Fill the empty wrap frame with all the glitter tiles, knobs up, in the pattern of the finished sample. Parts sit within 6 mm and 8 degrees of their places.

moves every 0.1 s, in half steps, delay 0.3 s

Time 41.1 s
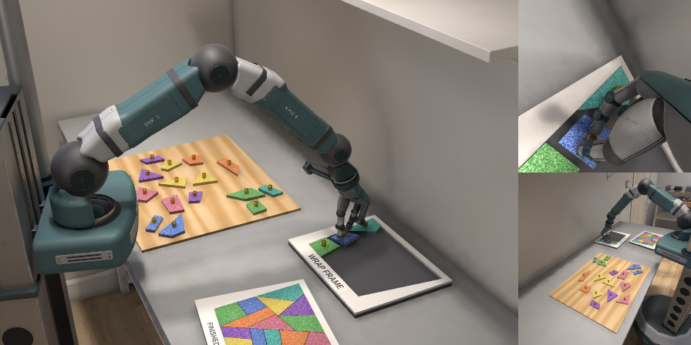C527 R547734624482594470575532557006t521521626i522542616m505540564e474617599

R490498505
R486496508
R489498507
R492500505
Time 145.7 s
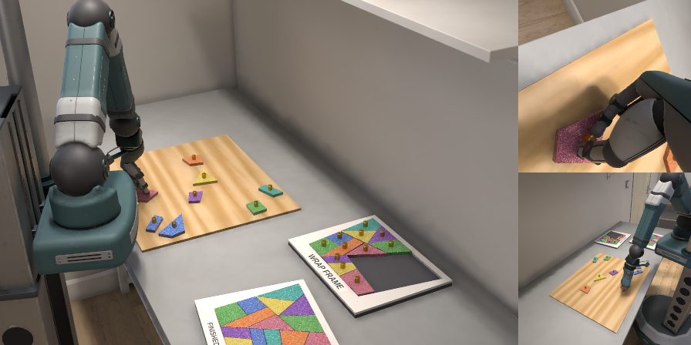C527 R410736693539591489450531581006t520519626i520541615m505540564e405600636

R542450479500520504500
R571440464500532506500
R600450450499546508500
R618468439501556509500
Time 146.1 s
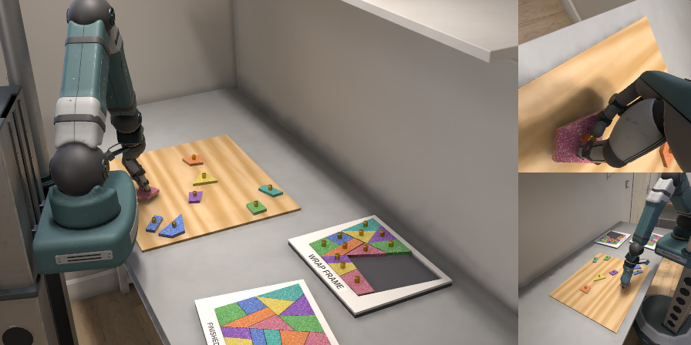C527 R412732692538592487453531583006t520519626i520541615m505540564e406598634

R631484434503562510500
R637494429503566510500
R639500426503566510500
R637500425503566510500
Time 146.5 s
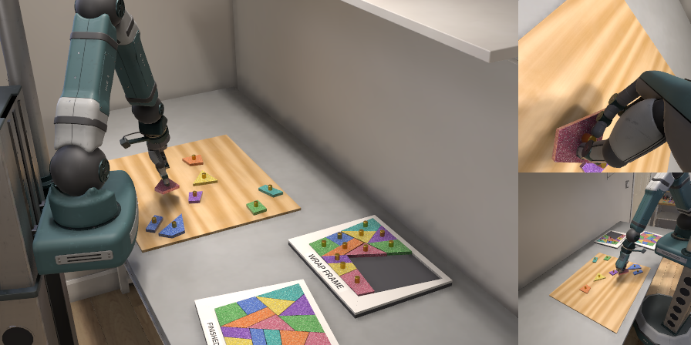C527 R435723679523594476488528595006t520519626i520541615m505540564e417589621

R637500423503568510500
R639500419505568508500
R638500417506566507500
R636500416506564507500
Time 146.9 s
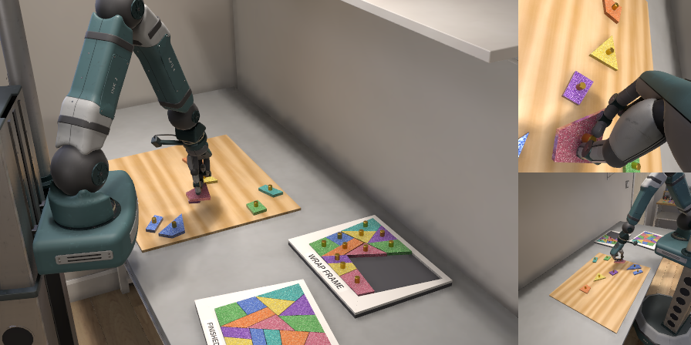C527 R458723666505596471527526593006t520519626i520541615m505540564e426588616

R634500415506564507500
R632500415509562505500
R630500414509560505500
R628502413509558505500
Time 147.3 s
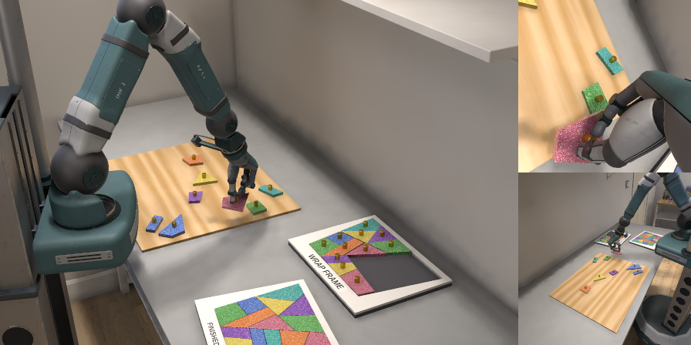C527 R484723651487597478565526572006t520519626i520541615m505540564e438589609

R626502413509556503500
R624502414509554503500
R622502413509552503500
R622502413509550503500
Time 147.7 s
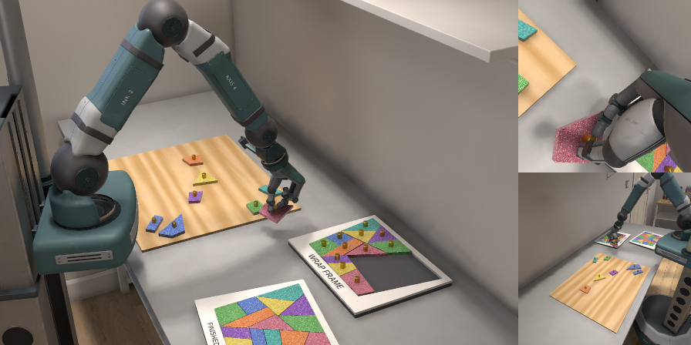C527 R509723635475597492588526539006t520519626i520541615m505540564e450593601

R621502415510548502500
R619502416510546502500
R616502417510546502500
R616502417510544502500
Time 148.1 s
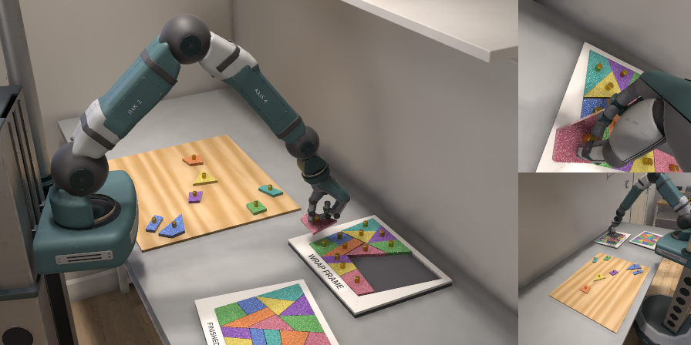C527 R534723619472596508596527506006t520519626i520541615m505540564e461600593

R615502419509542499500
R611506424509540499500
R597518434509534499500
R578530444507528498500
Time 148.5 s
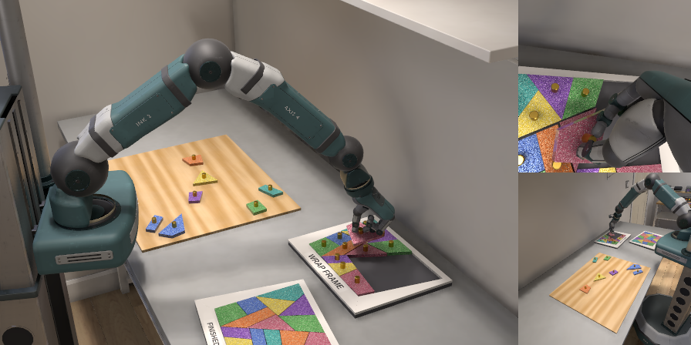C527 R558723603475594523593530477006t520519626i520541615m505540564e472610586

R552530464504518500500
R526524482503508499500
R509514493
hold
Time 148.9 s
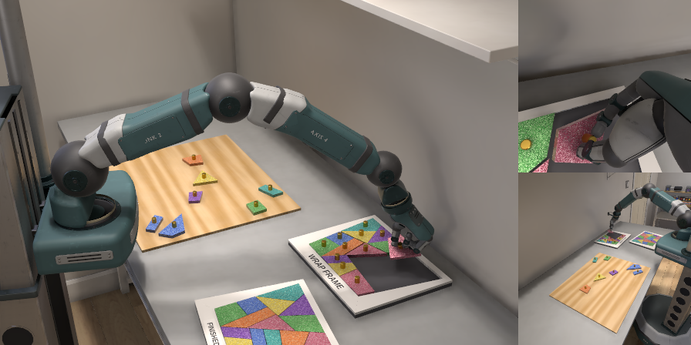C527 R577727591482592534585532458006t520519626i520541615m505540564e482626579

hold
hold
R501506498503506499500i500498499
R501512498503510497500
R501514498
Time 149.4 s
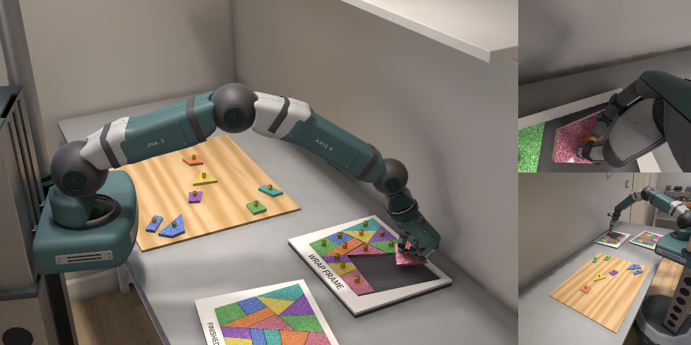C527 R579729589483592534584532456006t520519626i520541615m505540564e484631578

R500512500
R501512503500500500500t501504500
R504510506
R505508508
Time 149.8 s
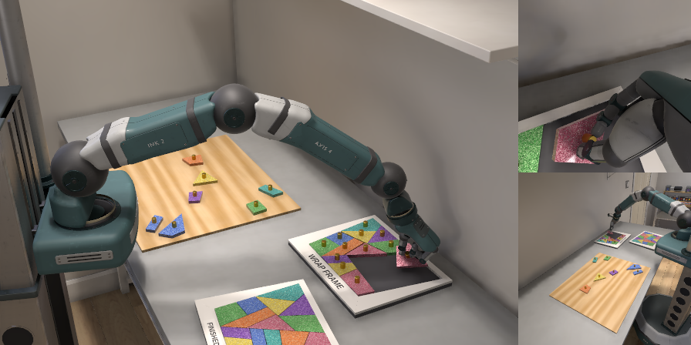C527 R579731589486592537583532453006t520520626i520541615m505540564e484631578

R505508508
R504510506
R504510506500498500500
R504508506
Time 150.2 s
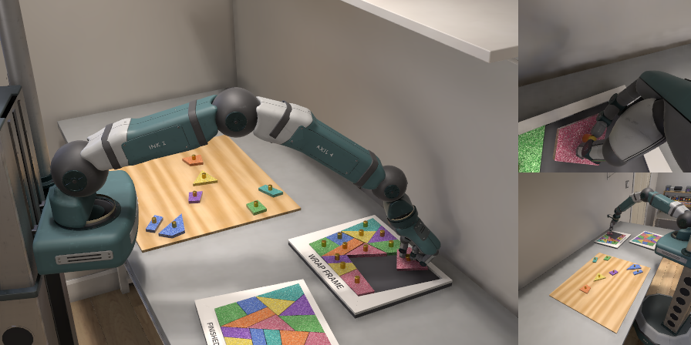C527 R580733590486592537583532453006t521520626i520541615m505540564e485634579

R502508505
R501506503
hold
hold
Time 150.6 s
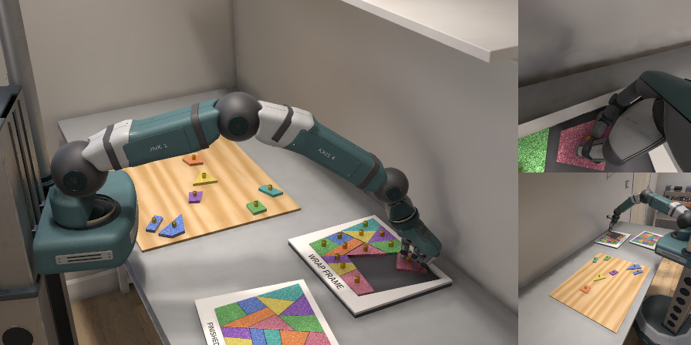C527 R581735592485592537583532454005t521520626i520541615m505540564e485636579

R505498504500496500500
R510496508497494501500
R513496511497492501500
R511498510497492501500
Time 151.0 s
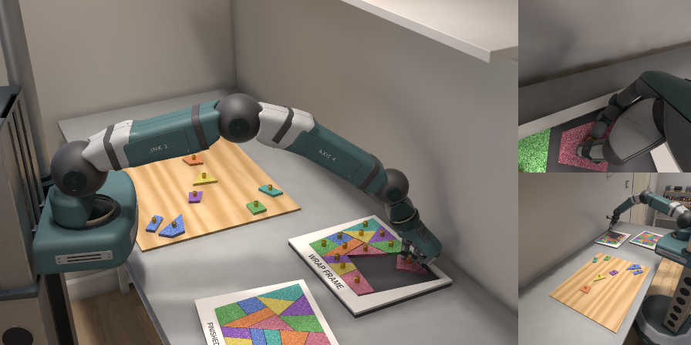C527 R581736592485592537583532454005t521520626i520540615m505540564e486637579

R508502507497494501500t499502500
R505502504
Rt500501500
R500502500500500500500
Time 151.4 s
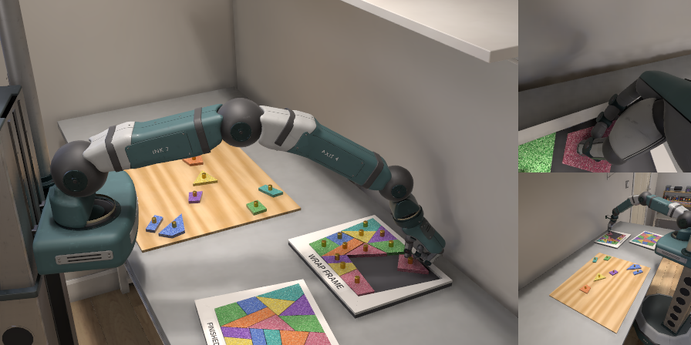C527 R583735594483592534585532458002t521523626i520539614m505540564e486640580

R500500500
hold
R500500500t497499500i500502502
Rt498496500
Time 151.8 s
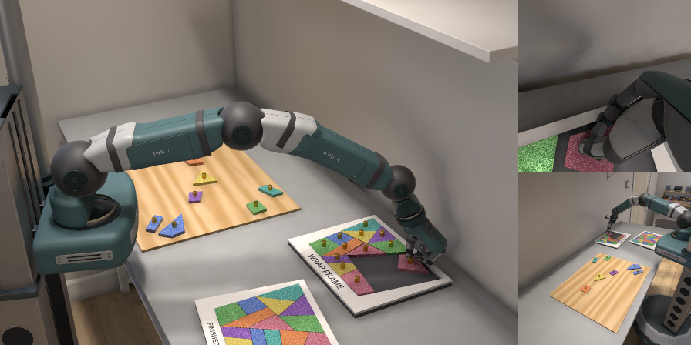C527 R584736594482592534585532459001t521524626i520539614m505540564e487642581

hold
Rt500496500i500502501
Rt500496500i500502501
Rt500496500
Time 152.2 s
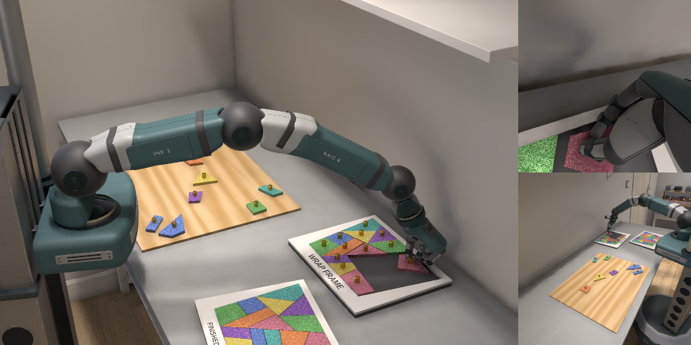C527 R584736594482592534585532459003t519522626i520540616m505540564e487642581

Rt500496500
Rt500497500
Rt500497500
Rt500497500
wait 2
R499478497501504498500i500501501
R498456495503506499500
R495444496503508499500
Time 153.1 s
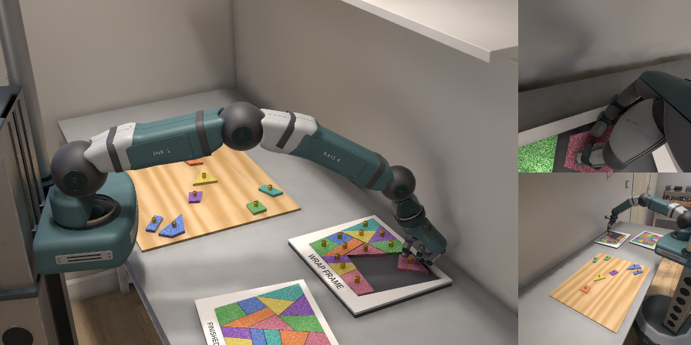C527 R584736594482592534585532459013t518514626i520542616m505540564e487642581

R494450498503508499500
R498468499t500500499
hold
hold
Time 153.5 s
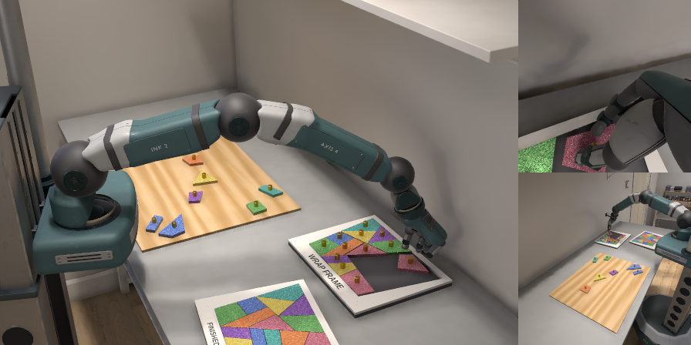C527 R583729594484592536584532456013t518513626i520543617m505540564e485636580

Rt500501500
R498500499
R495498492
R490494481499502502500
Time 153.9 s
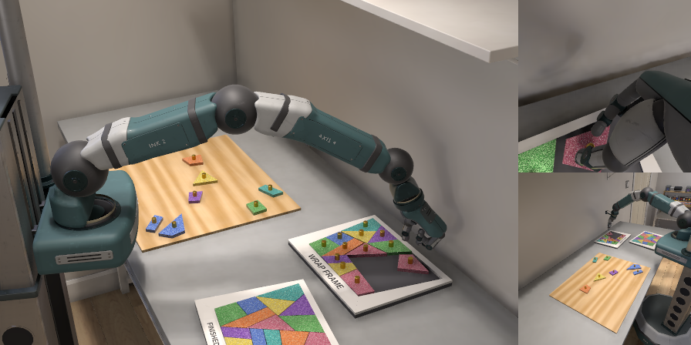C527 R583725593485592537583532455013t518513625i520543617m505540564e484632580

R479488460500506506500
R467484439501510509500
R461480428500512511500
R460480430500512511500
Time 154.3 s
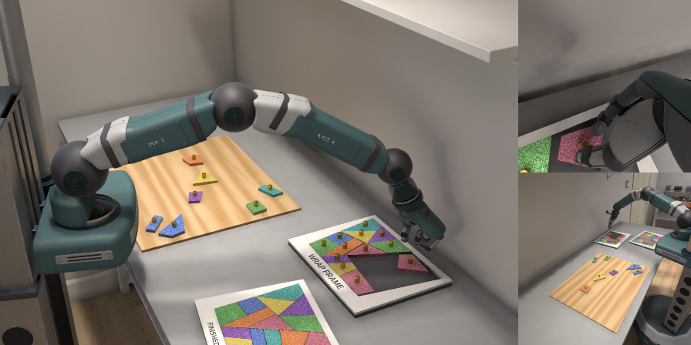C527 R582724591484592537583532454012t519514625i520543617m505540564e484631579

R472486449499508508500
R485494471500504504500
R494498487
hold
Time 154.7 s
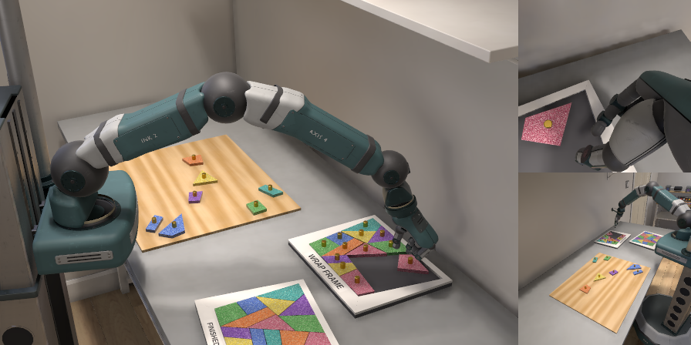C527 R574720577481591538576538447012t519514625i520543617m505540564e481623573

hold
hold
R504504506
R509508516501496498500
